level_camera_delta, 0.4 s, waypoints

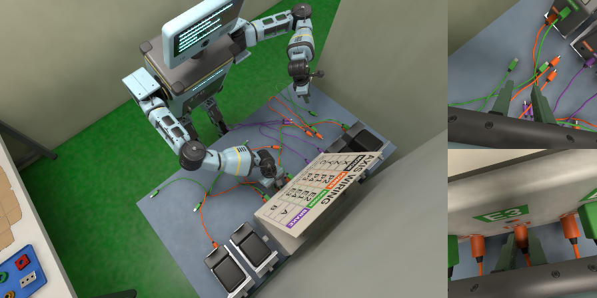R 176 1153 332, 32 87 -38, -77 0 -64, 19. L 353 1026 764, 41 91 -11, -25 0 -97, 31. Base. Camera 1198, -6 90 43, 100 7 0

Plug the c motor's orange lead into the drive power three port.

R500500498500499499512 L501501499500501500500 B500500500
